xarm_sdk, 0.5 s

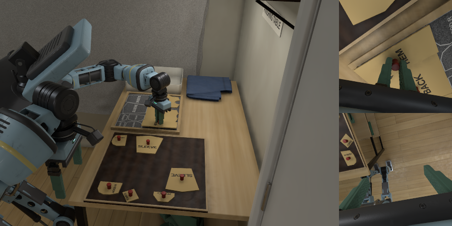R 372 -303 296, 0 0 -100, 0 -100 0, 110. L 531 381 44, 0 3 -100, -70 72 2, 15. Base. Camera 635 -852 809, -4 86 -50, 100 6 3
right.set_servo_cartesian([371.5, -303.5, 296.3, -180.0, 0.0, -0.1])
right.set_gripper_position(850)
left.set_servo_cartesian([531.3, 381.1, 44.3, 178.7, 1.1, -136.0])
left.set_gripper_position(120)
base.move(0.0, 0.0, 0.0)

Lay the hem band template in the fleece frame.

right.set_servo_cartesian([371.4, -303.5, 296.3, -180.0, 0.0, -0.1])
left.set_servo_cartesian([529.5, 382.1, 44.1, 175.2, 5.0, -135.9])
left.set_gripper_position(0)
base.move(-0.1, 0.1, 0.0)
